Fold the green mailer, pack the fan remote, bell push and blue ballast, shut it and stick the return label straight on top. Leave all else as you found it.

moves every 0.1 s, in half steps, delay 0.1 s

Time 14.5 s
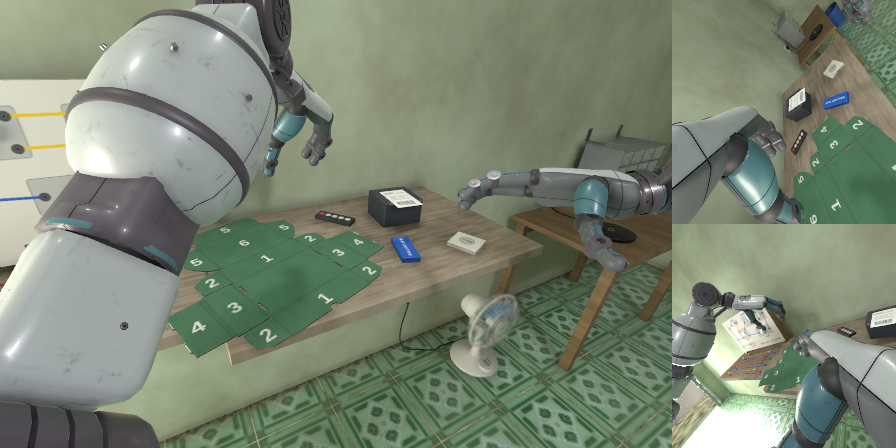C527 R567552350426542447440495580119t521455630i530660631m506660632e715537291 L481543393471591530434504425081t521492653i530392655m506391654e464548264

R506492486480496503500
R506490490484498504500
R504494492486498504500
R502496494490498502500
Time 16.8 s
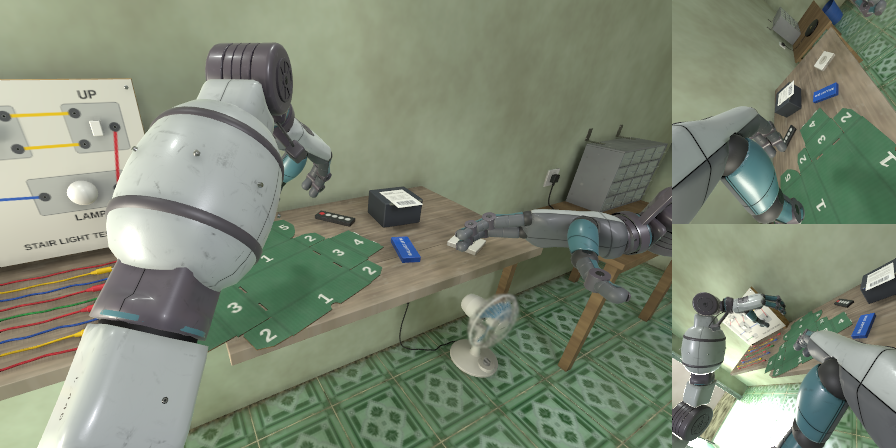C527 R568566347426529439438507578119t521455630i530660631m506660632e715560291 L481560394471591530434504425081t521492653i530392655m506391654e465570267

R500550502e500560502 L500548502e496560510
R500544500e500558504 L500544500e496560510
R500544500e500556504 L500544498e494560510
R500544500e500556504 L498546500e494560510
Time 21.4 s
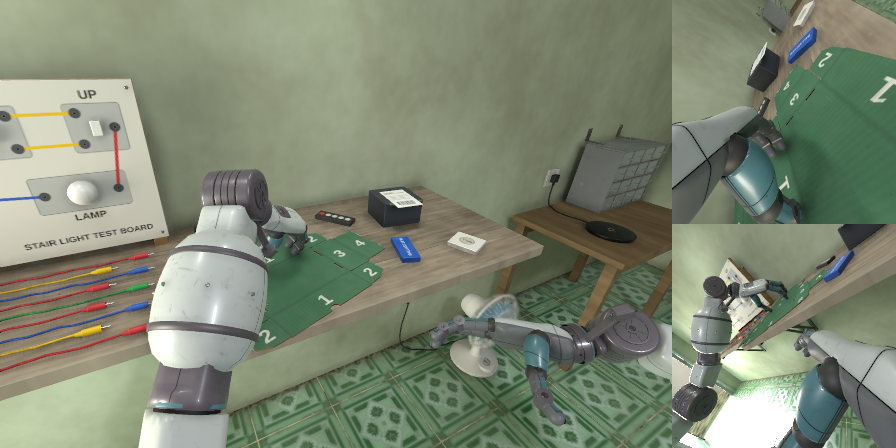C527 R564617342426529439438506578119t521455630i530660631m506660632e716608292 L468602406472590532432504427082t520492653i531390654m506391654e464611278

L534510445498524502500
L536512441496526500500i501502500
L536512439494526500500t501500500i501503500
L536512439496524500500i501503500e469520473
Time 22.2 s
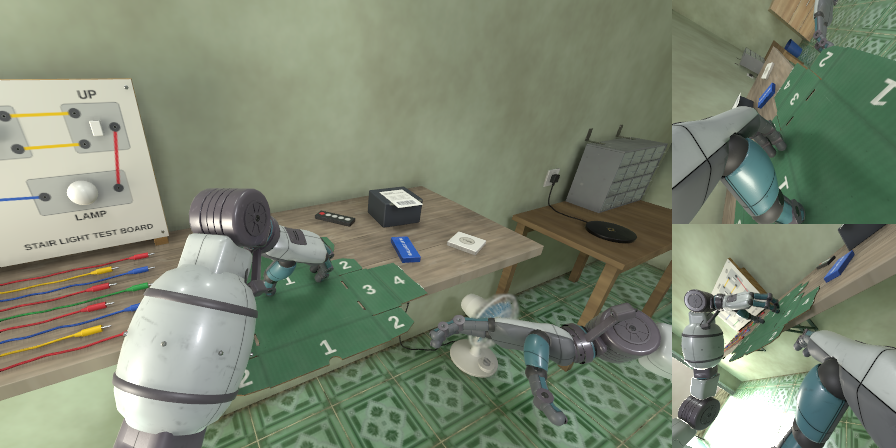C527 R564616342426529439438506578119t521455630i530660631m506660632e716608292 L482602383482590540414505450083t521494653i530391655m506391654e453623268

R500502502 L509492478i502503500
L502484490t500499500i500501500
L500476498t500496500i499501500m500502500
L500482500t500492500i498503500m500504500
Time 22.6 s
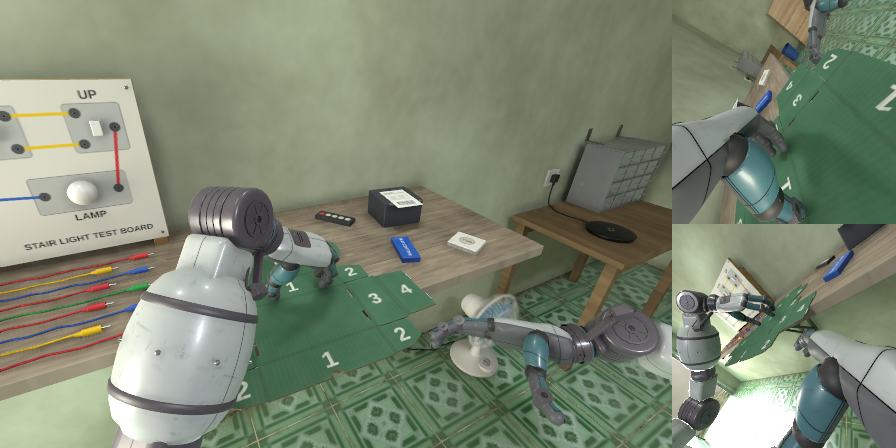C527 R564617342426529439438507578119t521455630i530660631m506660632e716608292 L484600379482591538413504451079t522492654i531393655m506391654e452623267

Lt499502500i499498500m499500500
L500500500m500499500
Lt499505499
hold
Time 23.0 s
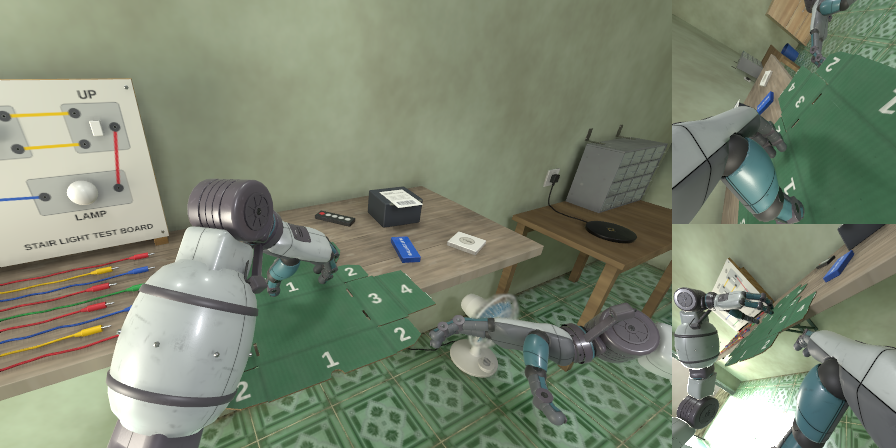C527 R564617342426529439438507578119t521455630i530660631m506660632e716608292 L484598379482591538413503451079t522492654i530392655m506392654e452621268

L498500492498494498500
R498500500 L497500480494484494500
R490500498 L495502464486470488500
R480500493 L496502448481458481500
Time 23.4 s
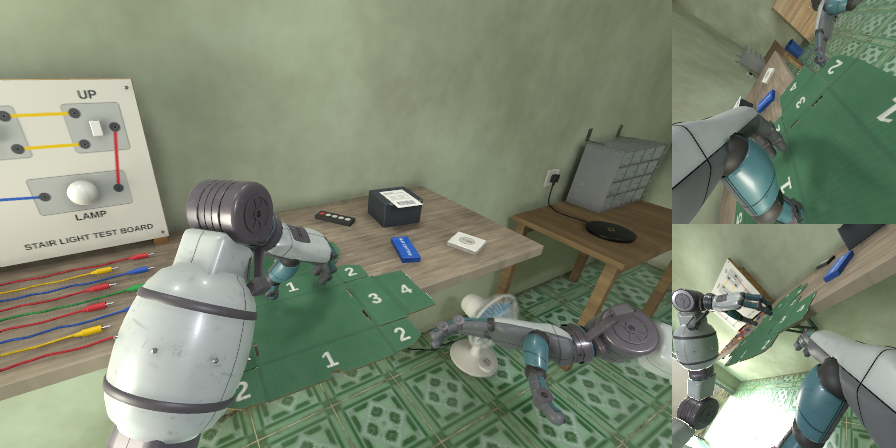C527 R564617342426529439438506578119t521455630i530660631m506660632e716608292 L484598376482592534417504444080t521492653i530391655m506392654e452622267

R468500487 L496502440477450479500
R457500483500502500500 L496502440477448479500
R451500480500504500500e477518523 L495508452478458483500
R449498480500504500500e477512525 L497516466484470488500
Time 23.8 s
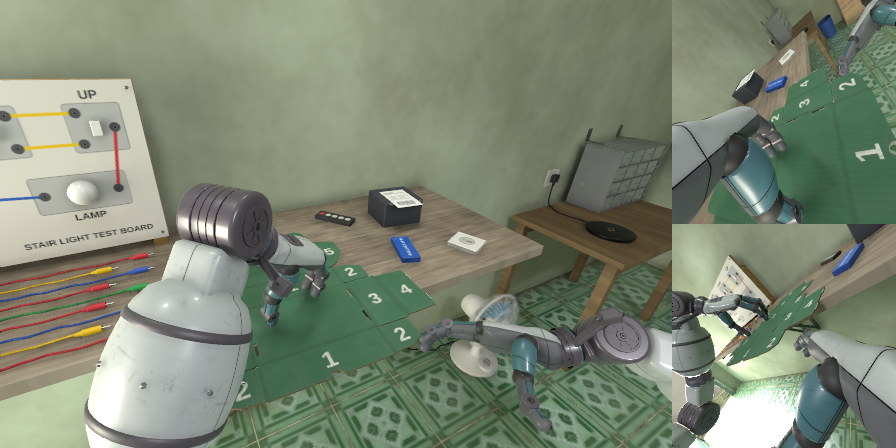C527 R556617339426529440439507579119t521455630i530660631m506660632e713612295 L483599363488598513442504419080t521492653i530391655m506392654e449625263

R459488483500504500500 L499526482490484492500
R470474489 L500532492
R486450496502502496500 L500528498500498500500
R494432500506500492500 L500530502i501501500
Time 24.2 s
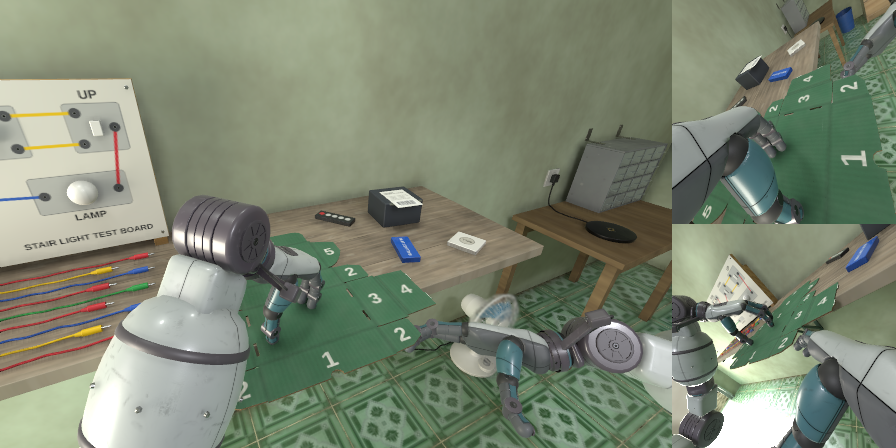C527 R549613336425529441440507580119t521455630i530660631m506660632e709614299 L483602359492599507451502413080t520491653i529390655m506392654e448629261

R488426498510500488500 L498532502
R472430493512498484500 L498532504498502500500t503502501
R452444485515498480500 Lt504502501i502502500
R437462478517498478500 L498532504i502503500
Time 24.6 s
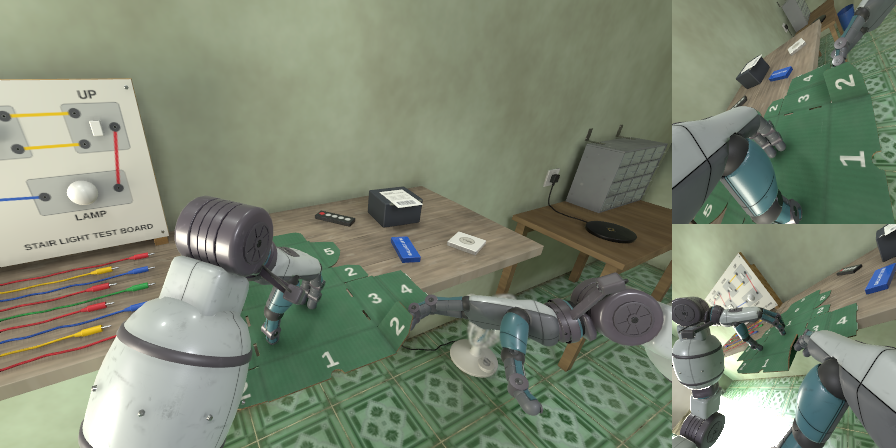C527 R545598334428540443440507580119t521455630i529660630m506660632e705611305 L483602359491599507451502413080t519491653i529390655m506392654e448629261

R429488472517498478500e424498568 Lt505502501
R429510470517498480500i502500500
R439524474512498484500 Lt506503501
R453530483508498490500 Li503503501
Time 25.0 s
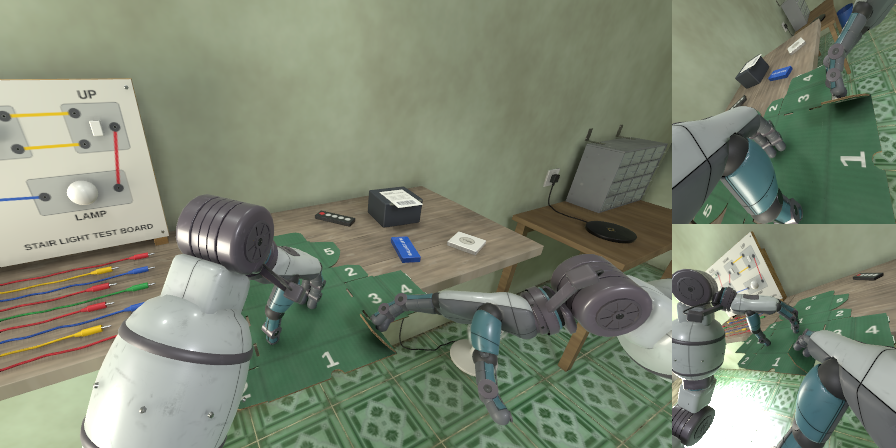C527 R532597328436556448441507580119t521455630i530660630m505661631e690611318 L483602359491599507451502413080t519491653i529390654m506392654e448629261

R472526491504498494500i499500500
Lt507503500i503504500
R514498508496500502500 Lt506504500i502504500
R535484521492500508500 Lt507504500
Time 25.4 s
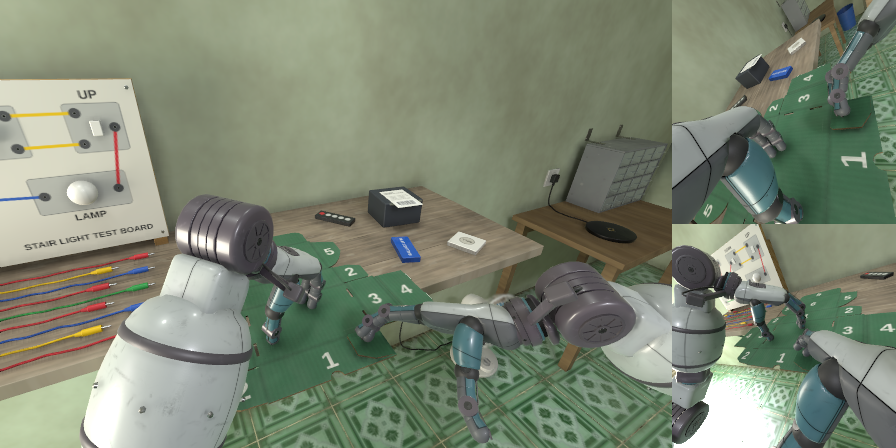C527 R528600326438560449440506580119t521455630i530660630m506661631e683612323 L483602359491599507451502413080t520492653i530391654m506392654e448629261

R563482534488502514500 Li502504501
R581494540483502522500
R577526532479502525500e599488417 Lt507504500i502504501
R558562516477504527500e588484419 Lt508504500
